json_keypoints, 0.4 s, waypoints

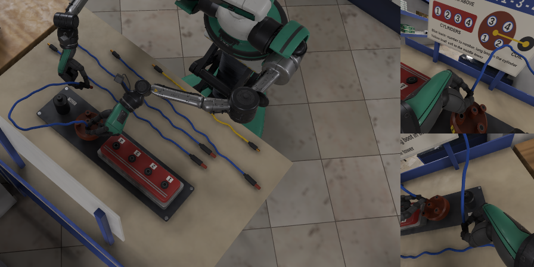R 613 -270 86, -8 75 -66, 81 -33 -48, 4, tips 15 34 124, 15 61 126, 6 45 63, -10 43 55, -22 42 51. L 726 -128 108, 58 -62 -53, -77 -62 -11, 1, tips 18 -36 123, 16 -60 126, 7 -45 63, -10 -43 55, -22 -42 50. Base. Camera 1101 449 1559, -37 -18 -91, -62 78 10
{"right": {"points": [622.6, -360.3, 164.9, 602.9, -266.3, 91.9, 622.8, -274.3, 80.3], "thumb": [15.1, 34.0, 123.9], "index": [15.3, 61.4, 125.6], "middle": [6.4, 45.4, 62.6], "ring": [-9.8, 42.9, 55.5], "little": [-21.7, 41.6, 50.8]}, "left": {"points": [656.8, -53.3, 171.5, 717.7, -134.8, 107.0, 734.3, -121.5, 109.3], "thumb": [17.6, -36.4, 123.3], "index": [16.4, -60.3, 126.0], "middle": [6.8, -45.2, 62.7], "ring": [-10.2, -43.1, 55.3], "little": [-22.0, -41.9, 50.3]}, "base": [0.0, 0.0, 0.000]}

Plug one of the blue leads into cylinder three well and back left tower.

{"right": {"points": [624.2, -360.7, 164.3, 606.2, -267.4, 90.3, 622.5, -274.0, 80.8], "thumb": [15.9, 47.4, 119.4], "index": [18.3, 45.8, 120.6], "middle": [6.3, 45.4, 62.8], "ring": [-9.9, 43.1, 55.1], "little": [-21.3, 41.6, 50.9]}, "left": {"points": [658.1, -55.0, 161.9, 718.3, -135.9, 96.0, 733.9, -123.5, 98.0], "thumb": [18.3, -63.3, 110.5], "index": [21.8, -28.2, 109.9], "middle": [6.6, -44.8, 62.6], "ring": [-10.6, -42.8, 55.6], "little": [-21.4, -41.5, 50.9]}, "base": [-0.1, 0.0, 0.000]}
